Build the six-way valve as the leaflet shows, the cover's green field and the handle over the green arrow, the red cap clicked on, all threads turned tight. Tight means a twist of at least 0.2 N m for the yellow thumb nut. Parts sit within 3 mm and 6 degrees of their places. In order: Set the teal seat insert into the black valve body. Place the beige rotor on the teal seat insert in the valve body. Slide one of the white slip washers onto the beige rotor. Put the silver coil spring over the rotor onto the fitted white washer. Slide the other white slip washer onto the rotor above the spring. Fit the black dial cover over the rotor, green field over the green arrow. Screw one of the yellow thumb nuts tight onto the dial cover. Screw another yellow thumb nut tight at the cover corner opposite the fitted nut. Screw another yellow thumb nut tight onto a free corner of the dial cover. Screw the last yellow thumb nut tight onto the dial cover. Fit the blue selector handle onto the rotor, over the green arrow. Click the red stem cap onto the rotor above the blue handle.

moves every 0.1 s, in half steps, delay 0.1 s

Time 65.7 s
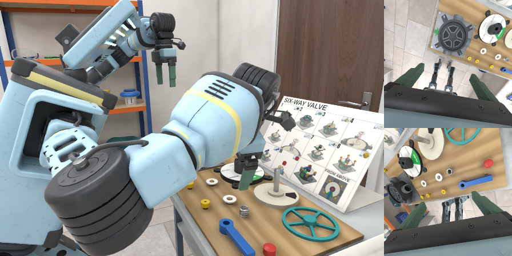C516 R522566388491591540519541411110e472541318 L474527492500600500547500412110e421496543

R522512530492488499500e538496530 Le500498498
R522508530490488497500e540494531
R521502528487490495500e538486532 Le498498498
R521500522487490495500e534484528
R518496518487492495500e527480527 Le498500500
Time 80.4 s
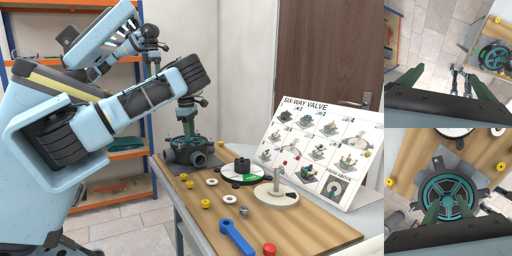C516 R496581498508600498463501407041e496514424 L453527563500600500547500412110e385508573

R571490417500520502500e528492418
R571496417500520502500e524496418
R569496419500520504500e521502423
R569498419500520504500e517506425
R571496419500520502500e511504426
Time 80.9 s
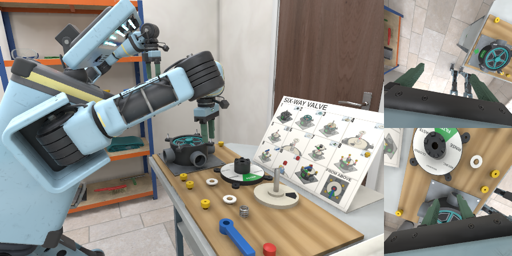C516 R515579476505600498446501416041e503513403 L453527563500600500547500412110e385508573

R571496419500520500500e508504431
R571496419502520502500e506508433
R571498419502520502500e502508435
R571498417500520502500
R569496419500518502500
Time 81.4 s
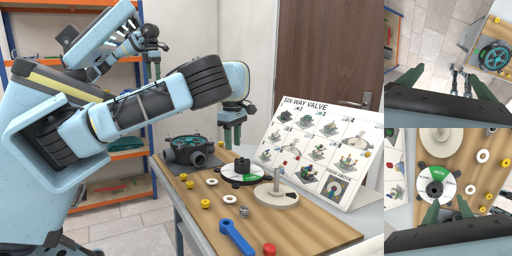C516 R536578451503600499430501429041e505515380 L453527563500600500547500412110e385508573

R569498419500520502500
R571498419502520502500e497510460
R571498419502518502500
R567500423500518500500
R553516439500518500500
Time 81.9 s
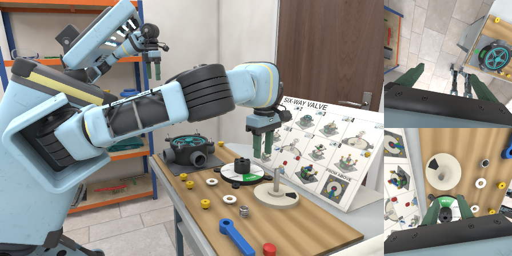C516 R555578428501600500418500443041e505520370 L453527563500600500547500412110e385508573

R536528461500516500500
R518522482500510500500
hold
R500498500
hold
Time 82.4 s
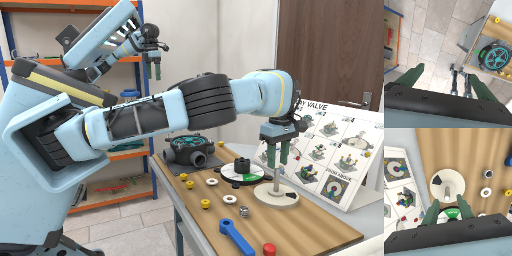C516 R560582423500600500414500450041e505522368 L453527563500600500547500412110e385508573

R500502500
R500518502
R500534502
R500542500e504510503
R502544500
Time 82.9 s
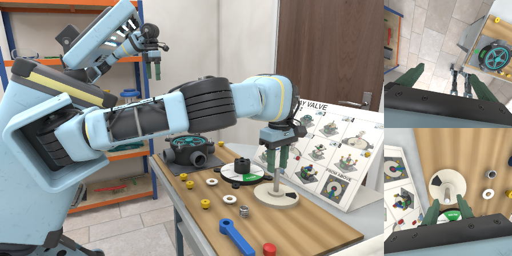C516 R560588423500600500414500450041e506524368 L453527563500600500547500412110e385508573

R502540502
R500538502
R500522502
R500508500
hold
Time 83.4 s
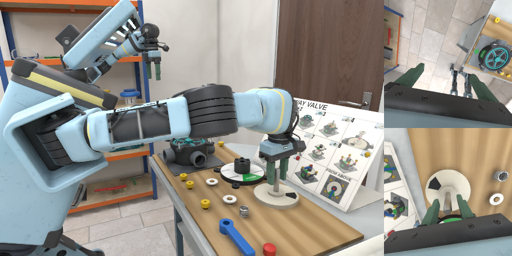C516 R560595423500600500414500449041e507527369 L453527563500600500547500412110e385508573

hold
R500500500500500500460
R500500500500500500460
R500500500500500500464
hold
hold
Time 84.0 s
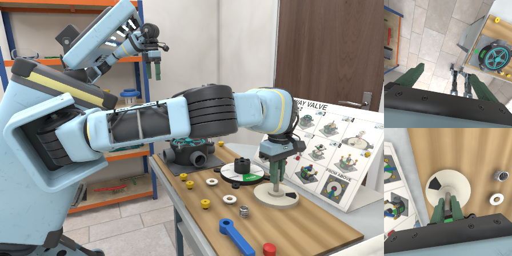C516 R560595423500600500414500449015e507527369 L453527563500600500547500412110e385508573

hold
R500486500
R500462500500498500500
R497448504502488500500
R488450514500474500500
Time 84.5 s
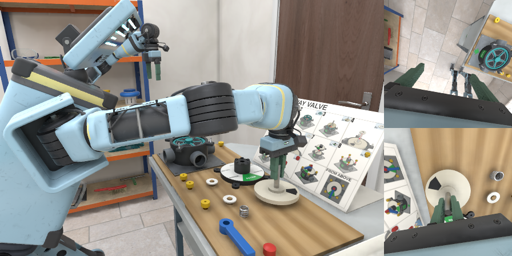C516 R560589423500600500416500446015e506525369 L453527563500600500547500412110e385508573

R479458525500466500500e495478505
R468464536500464500500e495476509
R463468543500464498500e497478512
R461472543500462500500
R461474545500462500500
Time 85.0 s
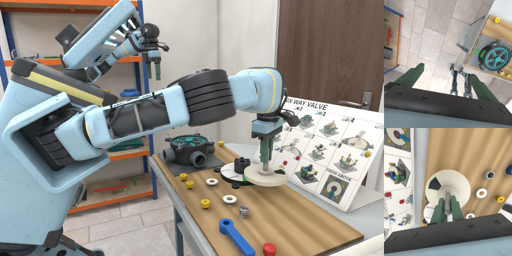C516 R553580432500600500436500423015e505521370 L453527563500600500547500412110e385508573

R461478545500464500500
R461478545500464500500
R461480545500462500500
R461482545500464500500e499488522
R459484545500464500500e497484525
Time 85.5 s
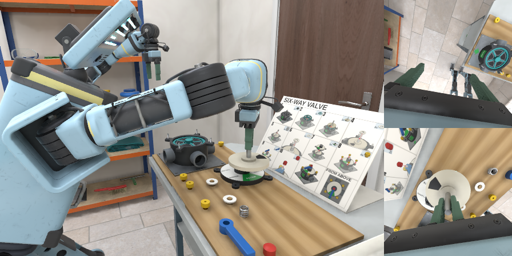C516 R542575444500600500467500406015e505518376 L453527563500600500547500412110e385508573

R459482545500464500500
R461482545500464500500
R461482545500464500500
R461484543500462500500
R461482543500462500500
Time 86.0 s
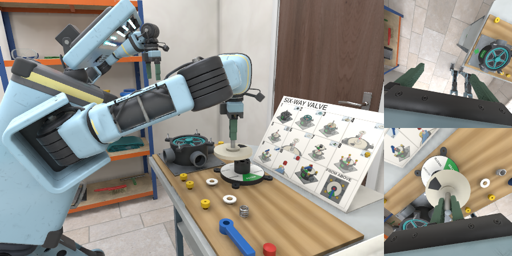C516 R531570457500600500502500400015e505515383 L453527563500600500547500412110e385508573

R459482545500464500500e494484533
R459482547502464500500
R461482545502464500500
R461486543500464500500
R459488545500462500500
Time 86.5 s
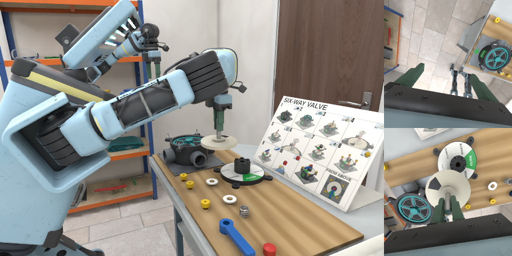C516 R519566471500600500540500408015e504512395 L453527563500600500547500412110e385508573

R459492547500462500500
R459492547500464500500e491496545
R459494545500464500500e489494544
R459496545500464498500e489496542
R459496547500464500500e489502544
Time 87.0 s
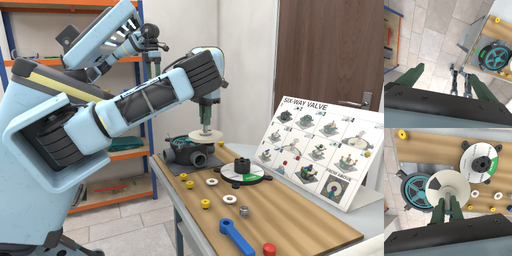C516 R508564484500600500569500428015e502512406 L453527563500600500547500412110e385508573

R459496547500464500500e487502544
R458498549502464500500e486502548
R454498552502462500500e482500551
R457500547500462500500
R468504538500464500500
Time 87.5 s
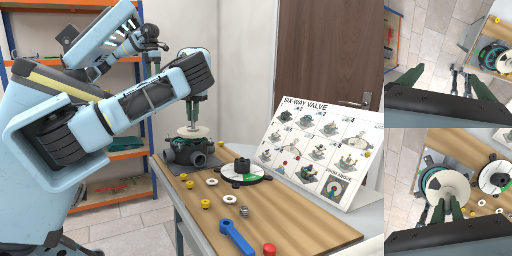C516 R496564497500600500590500457015e498513420 L453527563500600500547500412110e385508573

R481506523500472500500
hold
hold
R500498500
hold
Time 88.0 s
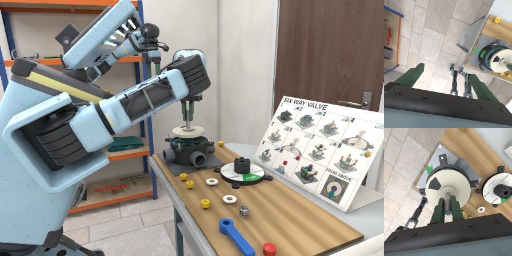C516 R494565500500600500595500469015e497514423 L453527563500600500547500412110e385508573

R500508500
R502526500500498500500
R502538500
R500536500
R500526500
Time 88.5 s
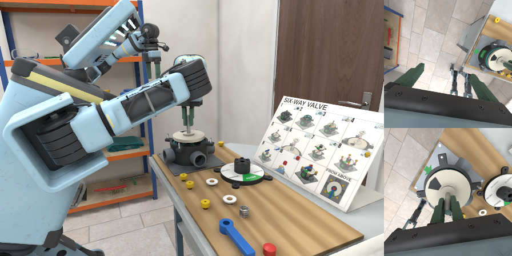C516 R494572500500600500595500470015e498518423 L453527563500600500547500412110e385508573

R500520500e500502502
R500514500
hold
hold
R500502500502500500500
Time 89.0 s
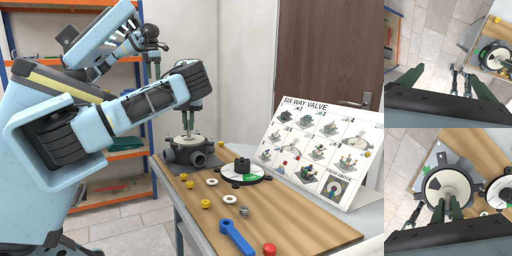C516 R494575500500600499595499470015e498518423 L453527563500600500547500412110e385508573

hold
hold
R500504500502500500540
hold
hold
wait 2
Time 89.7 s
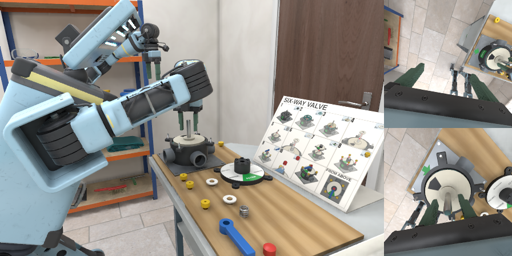C516 R494575500500600500595500470055e498518423 L453527563500600500547500412110e385508573

hold
R500484500
R500458500
R505438487500502500500
R512430462500506500500
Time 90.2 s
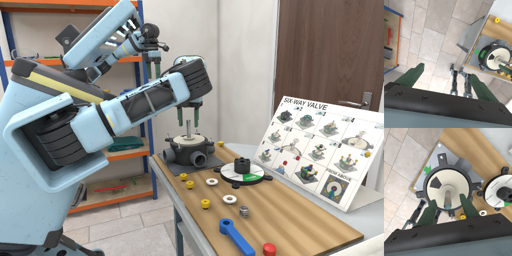C516 R495567499500600500595500469055e498515422 L453527563500600500547500412110e385508573

R522454435500508500500e514470436
R532496414500508500500
R533534407498506500500
R532556414498506502500
R529564420500506502500e524530416
